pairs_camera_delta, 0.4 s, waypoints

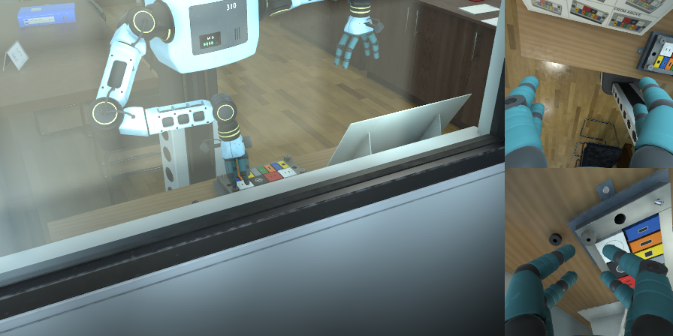R -34 26 1678, 20 85 49, 3 -51 86, 30, tips 19 -23 131, 19 24 131, -19 23 131, -19 -23 131. L 321 -338 1799, 3 86 51, -81 31 -50, 112, tips 19 66 131, 19 -66 131, -19 -66 131, -19 66 131. Base. Camera 966, -3 -86 -51

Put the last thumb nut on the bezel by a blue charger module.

R: position x=+0 y=-1 z=+0 rotation rx=+0.0 ry=-0.3 rz=-0.1 grip=-1 thumb thumb_x=+0 thumb_y=+0 thumb_z=+0 index index_x=+0 index_y=-1 index_z=+0 middle middle_x=+0 middle_y=-1 middle_z=+0 ring ring_x=+0 ring_y=+0 ring_z=+0 | L: position x=+0 y=+0 z=+0 rotation rx=+0.1 ry=+0.0 rz=-0.1 | base forward=+1 left=+0 turn_left=+0.0
